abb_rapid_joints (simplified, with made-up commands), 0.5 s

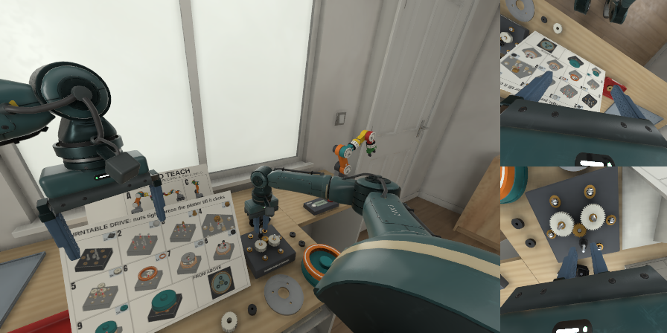R joints 65 69 -72 87 82 -84 33, 459 -446 95, 0 0 -100, 28 96 0, 25. L joints 111 2 -82 78 -71 102 -100, 412 -65 356, 0 0 -100, 0 100 0, 110. Torso joints 389. Base. Camera 97 -62 572, 68 -62 -40, -67 -74 0
T_ROB_R: MoveAbsJ [65.5,69.4,-72.4,86.9,82.0,-84.1,32.7], v10, fine, tool0;
T_ROB_R: g_MoveTo 25.3;
T_ROB_L: MoveAbsJ [110.6,1.9,-82.3,77.9,-71.3,101.9,-100.4], v10, fine, tool0;
T_ROB_L: g_MoveTo 110.0;
Set_torso [389.0];
Set_base [0.0,0.0,0.0];

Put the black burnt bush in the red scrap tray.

T_ROB_R: MoveAbsJ [63.0,68.4,-73.1,85.5,81.0,-81.0,32.5], v50, fine, tool0;
T_ROB_R: g_MoveTo 8.3;
